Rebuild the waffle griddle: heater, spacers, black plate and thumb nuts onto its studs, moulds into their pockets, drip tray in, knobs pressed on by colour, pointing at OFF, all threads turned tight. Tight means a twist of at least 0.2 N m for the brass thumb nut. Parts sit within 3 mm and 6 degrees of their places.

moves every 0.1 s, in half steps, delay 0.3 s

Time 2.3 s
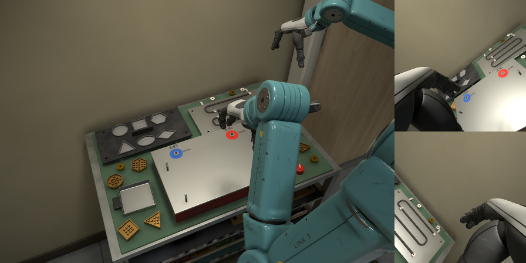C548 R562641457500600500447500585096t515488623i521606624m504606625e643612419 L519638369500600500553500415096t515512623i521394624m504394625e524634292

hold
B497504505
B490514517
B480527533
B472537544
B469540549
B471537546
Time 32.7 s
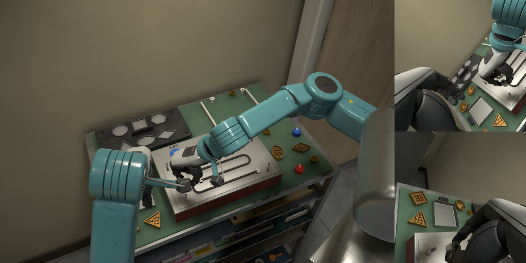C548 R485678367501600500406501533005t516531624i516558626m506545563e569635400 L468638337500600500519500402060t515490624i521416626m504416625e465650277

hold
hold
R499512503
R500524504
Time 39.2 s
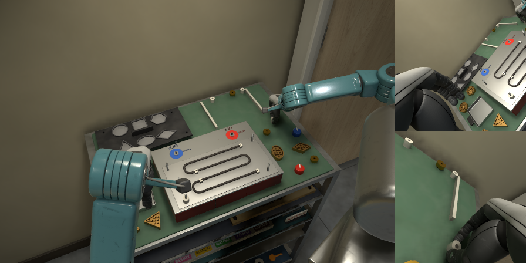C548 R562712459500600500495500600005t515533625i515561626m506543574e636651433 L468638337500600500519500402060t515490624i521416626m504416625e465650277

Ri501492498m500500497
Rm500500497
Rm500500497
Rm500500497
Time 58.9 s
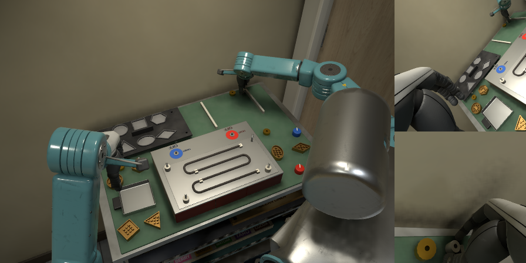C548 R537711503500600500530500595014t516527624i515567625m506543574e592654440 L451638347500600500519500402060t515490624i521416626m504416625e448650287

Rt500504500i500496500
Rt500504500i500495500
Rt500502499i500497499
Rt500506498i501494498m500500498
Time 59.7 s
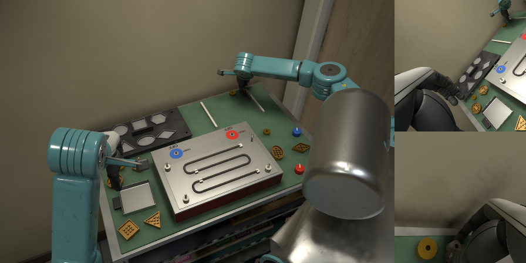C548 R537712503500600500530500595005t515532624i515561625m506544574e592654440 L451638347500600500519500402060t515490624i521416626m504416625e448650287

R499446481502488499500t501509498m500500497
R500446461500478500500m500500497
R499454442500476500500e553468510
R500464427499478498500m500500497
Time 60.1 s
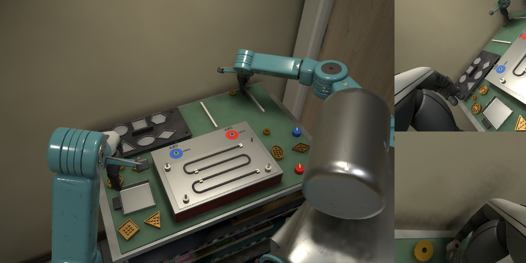C548 R537707503500600501530500595004t515533624i515561625m507544570e592652440 L451638347500600500519500402060t515490624i521416626m504416625e448650287

R498468411497478499500
R498468400498474501500m500500497
R500466393498472501500
R499466391497470499500
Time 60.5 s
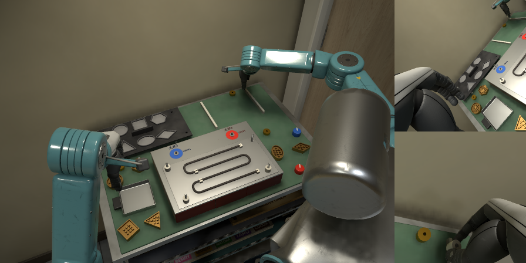C548 R537698493500600501516499599004t516533624i515561625m507544567e603646442 L451638347500600500519500402060t515490624i521416626m504416625e448650287

R497466392497470499500i502491497m500501498e525478497
R497468392499472498500e514478497
R499466391499472498500e507480497
R497466392497470499500e503478497
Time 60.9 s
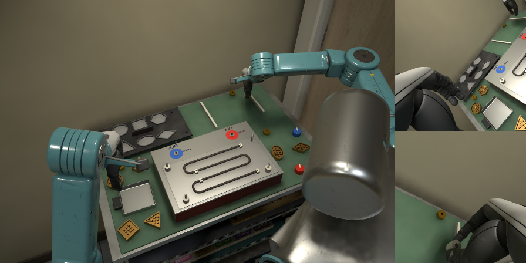C548 R536691469500600501494499600004t516533624i515561625m507544564e612643442 L451638347500600500519500402060t515490624i521416626m504416625e448650287

R498466394497470499500
R497468396497472499500
R496474412497478499500
R496482429497482499500
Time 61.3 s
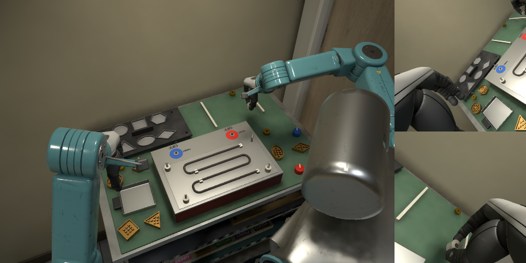C548 R536684447500600501473499596005t516533624i516561625m507545563e614639442 L451638347500600500519500402060t515490624i521416626m504416625e448650287

R498496439497482499500
R499508447500480500500
R498522467500482500500
R499530487498488501500e505512502
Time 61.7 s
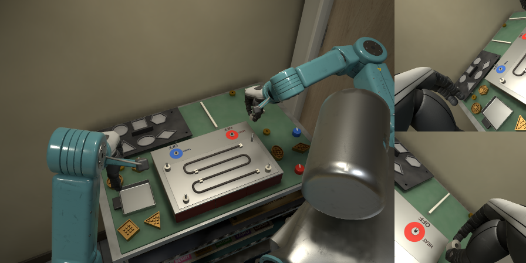C548 R536678430500600501459499591005t516533624i516561625m507545563e611635441 L451638347500600500519500402060t515490624i521416626m504416625e448650287

R501524497e504508500
R500508500
hold
hold
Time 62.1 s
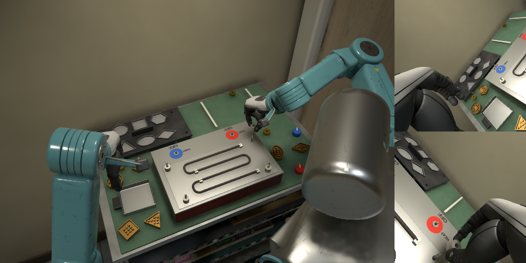C548 R536682421500600501447500585005t516533624i516561625m507545563e610636441 L451638347500600500519500402060t515490624i521416626m504416625e448650287

R501510502
R503522501
R502532499
R500538500
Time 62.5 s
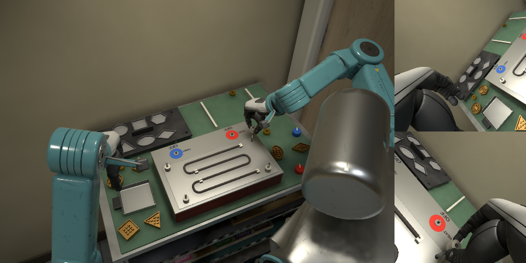C548 R536683421500600500446500584005t516533624i516561625m507545563e610636441 L451638347500600500519500402060t515490624i521416626m504416625e448650287

R500540500
R500538500
R500522500
hold
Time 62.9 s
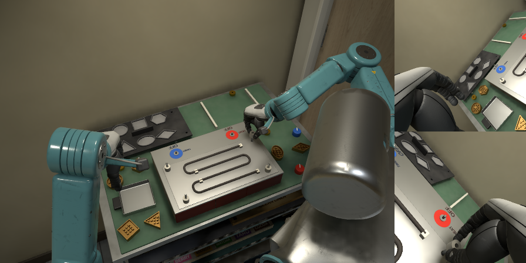C548 R536690421500600500446500584005t516533624i516561625m507545563e610640442 L451638347500600500519500402060t515490624i521416626m504416625e448650287

hold
R500502500t500506498i500494498
R500504500t500502499i500498499
Rt500499500i500501500
R500498500t500499500
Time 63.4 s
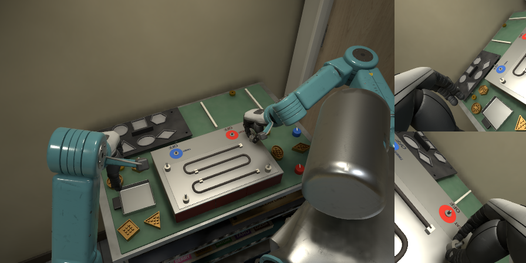C548 R536694421500600500446500584005t516533624i516561625m507545563e609643442 L451638347500600500519500402060t515490624i521416626m504416625e448650287

R500482500500498500500t500498500i500502500
R501466502500494500500t500498500i500502500
R501464502500482500500t500496500i500504500e522480496
R499470503500470500500t500496500i500503500m500499502e535484497
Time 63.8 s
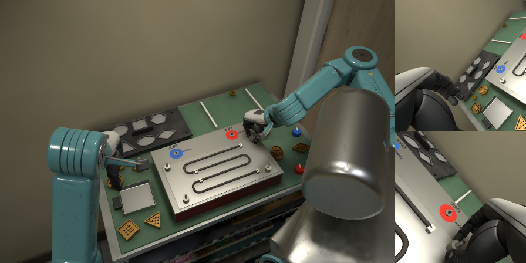C548 R536694421500600500446500584007t516532624i516562625m507545563e609643442 L451638347500600500519500402060t515490624i521416626m504416625e448650287

R499474503500464500500m500499506
R499474503500462500500
R501474504500460500500i499500500m500500506
R501474504500460500500i499500500m499500506
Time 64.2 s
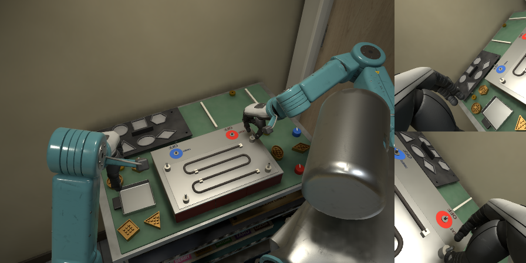C548 R536688421500600500436500577012t515528624i516566625m507545563e614639442 L451638347500600500519500402060t515490624i521416626m504416625e448650287

R500474504500462500500
R499474503500462500500m500499503
R499476503500460500500m500500502
R500476504500460500500
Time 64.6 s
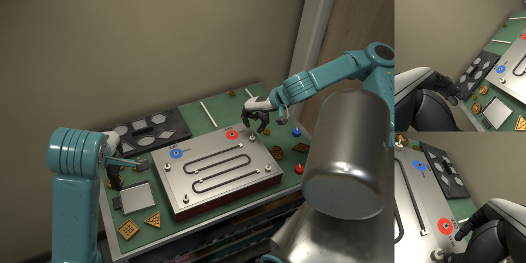C548 R536682422500600500417500556013t515527624i515567625m507544570e622640441 L451638347500600501519501402060t515490624i521416626m504416625e448650287

R501476504500460500500
R501474504500462500500
R499474503500462500500
R499474503500460500500e499492498
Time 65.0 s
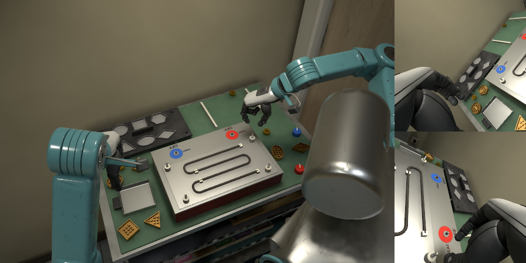C548 R536677422500600500405500530013t515527624i515567625m506543574e627640440 L451638347500600501519500402060t515490624i521416626m504416625e448650287

R499474503500460500500
R500474504500460500500
R500476504499460498500
R500476504499462498500
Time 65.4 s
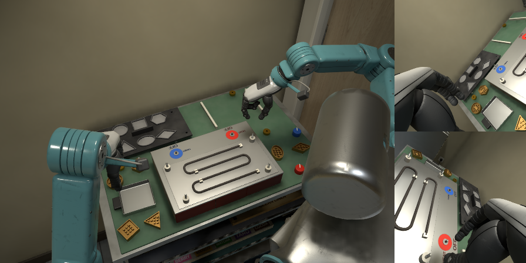C548 R536671423500600500400500502013t515527624i515567625m506543574e628640440 L451638347500600500519500402060t515490624i521416626m504416625e448650287

R501476502500462500500
R501478502500464500500
R501482502500472500500
R499488503500482500500
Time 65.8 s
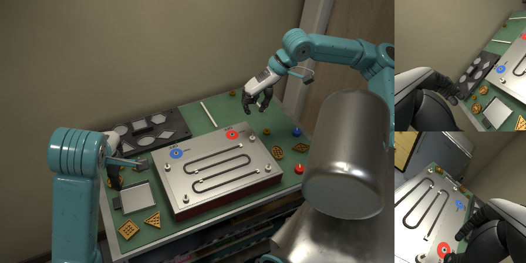C548 R536666424500600500403500474013t515527624i515567625m506543574e626640441 L451638347500600500519500402060t515490624i521416626m504416625e448650287

hold
R500498500500498500500
hold
hold
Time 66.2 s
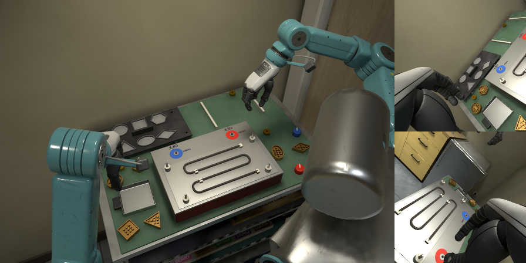C548 R536662424500600500411500454013t515527624i515567625m506543574e622640441 L451638347500600500519500402060t515490624i521416626m504416625e448650287

B500500499
B500500491
B500500475
B500501458
B500501445
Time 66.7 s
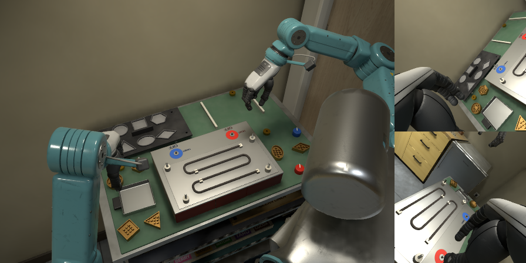C548 R536662424500600500411500454013t515527624i515567625m506543574e622640441 L451638348500600501518500402060t515490624i521416626m504416625e448650287

B500501437
B500501434
B499502437
B499502446
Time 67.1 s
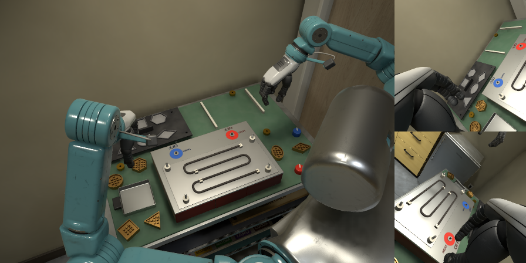C548 R552662430500600500406500466013t515527624i515567625m506543574e637640436 L458638365500600500505500400060t515490624i521416626m504416625e446650303

B500501460
B501500476
hold
hold
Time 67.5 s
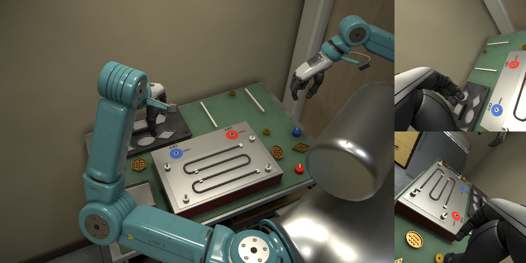C548 R574662433500600500401500484013t515527624i515567625m506543574e660640424 L470638386500600500487500401060t515490624i521416626m504416625e447650328

hold
hold
hold
Lt500501500i500499500
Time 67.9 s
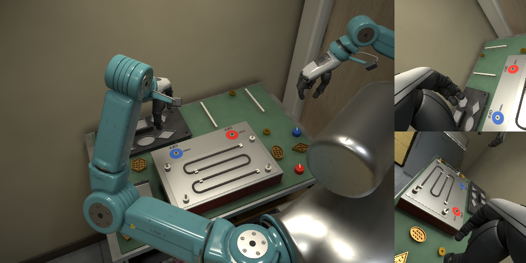C548 R577662433500600500401500486013t515527624i515567625m506543574e664640421 L472638390500600500485500401060t515490624i521416626m504416625e448650335

Lt500504501i499495501m500509498
Lt500512501i497487501m500526485
Lt500518500i495482499m501536467
Lt500517498i495485497m502531455
Lm502516465
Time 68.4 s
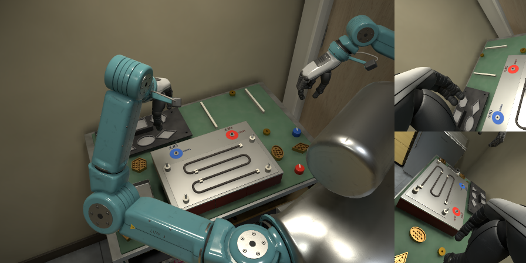C548 R577662433500600500401500486013t515527624i515567625m506543574e664640421 L472638390500600500485500401061t515491625i521414626m504417625e448650334

hold
Lm500501493
hold
hold
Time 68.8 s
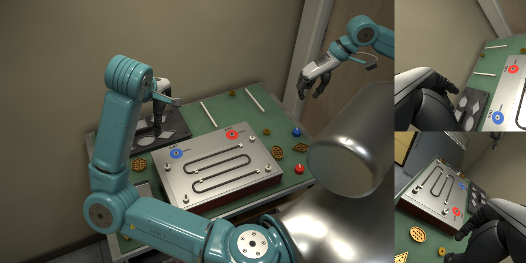C548 R577662433500600500401500486013t515527624i515567625m506543574e664640421 L472638390500600500485500401069t515510624i516396624m506456581e448650334

hold
hold
L500494500502494499500t500498501i500502501
L499488503503484497500e496488489
L494488507505476496500e494480479
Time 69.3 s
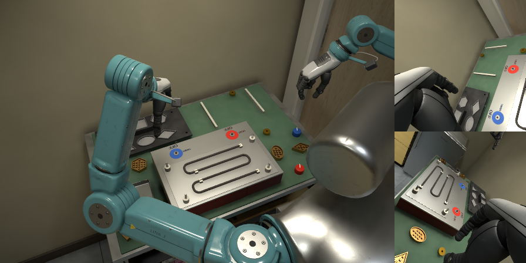C548 R577662433500600500401500486013t515527624i515567625m506543574e664640421 L472638390500600500485500401071t515512623i515395624m506457575e448650334

L490494512507468495500e492482473
L486506520507466495500e492490473
L483520528507466495500e491496471
L482528531507468495500e493502475
